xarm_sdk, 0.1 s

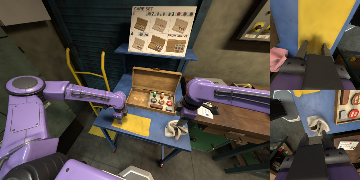R 416 -136 982, 0 0 -100, 100 2 0, 50. L 407 196 834, 0 0 -100, -100 -1 0, 51. Base. Camera 129 22 1412, 70 20 -69, 27 -96 0
right.set_servo_cartesian([415.9, -136.1, 982.5, 179.7, 0.1, 91.2])
right.set_gripper_position(448)
left.set_servo_cartesian([407.4, 196.4, 833.6, -179.9, -0.2, -89.2])
left.set_gripper_position(458)
base.move(0.0, 0.0, 0.0)

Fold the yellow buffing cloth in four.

right.set_servo_cartesian([416.0, -135.8, 982.6, 179.7, 0.1, 91.2])
left.set_servo_cartesian([406.7, 225.2, 832.5, -180.0, -0.1, -89.2])
left.set_gripper_position(485)
base.move(0.1, 0.0, 0.0)
